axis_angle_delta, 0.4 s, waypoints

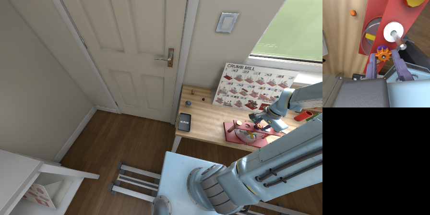R 405 -245 141, 0 0 -100, -84 -54 0, 32. Base. Camera 12 202 660, 58 14 -80, 23 -97 0

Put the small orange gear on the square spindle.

position: 0.0 0.0 -0.7; rotation: 0.00 0.03 1.00 0.7; gripper: 0.0
